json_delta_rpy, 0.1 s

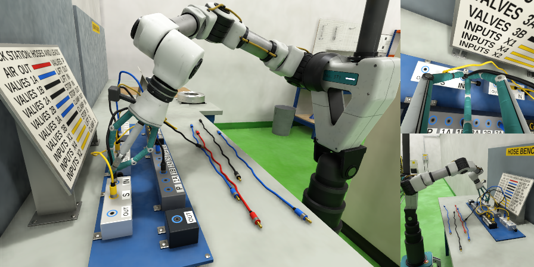R 728 32 91, 49 -14 -86, -26 -97 1, 9, tips 0 -17 198, 7 5 197, -5 5 197. Base. Camera 682 523 354, -29 -89 -35, -96 29 6

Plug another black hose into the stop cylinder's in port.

{"arm": {"position": {"x": 0.6, "y": -1.0, "z": -0.1}, "rotation": {"roll": 1.4, "pitch": 5.5, "yaw": 0.3}, "thumb": {"thumb_x": 0.0, "thumb_y": 1.7, "thumb_z": 0.1}}}
